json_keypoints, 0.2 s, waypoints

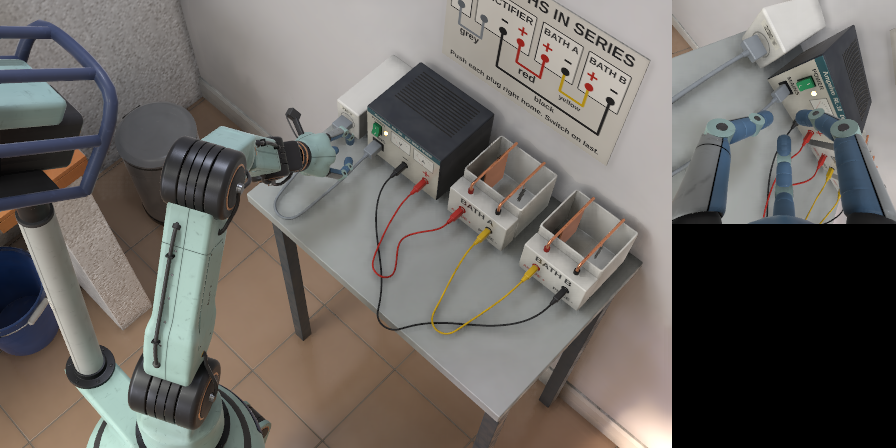R 543 197 973, 75 0 -66, 33 -87 38, 29, tips 0 -23 147, 21 12 148, -18 10 147. Base. Camera -132 -551 2391, 33 39 -86, 71 -70 -4
{"arm": {"points": [453.6, 197.1, 1053.0, 535.3, 218.3, 964.3, 551.6, 175.9, 982.7], "thumb": [0.0, -22.7, 146.9], "index": [20.7, 12.1, 147.6], "middle": [-17.9, 10.5, 146.7]}, "base": [0.0, 0.0, 0.000]}

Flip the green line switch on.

{"arm": {"points": [417.5, 189.1, 1090.6, 486.2, 218.7, 990.2, 511.9, 156.9, 1015.0], "thumb": [0.0, -37.7, 146.9], "index": [32.7, 19.1, 146.6], "middle": [-32.9, 18.5, 146.7]}}
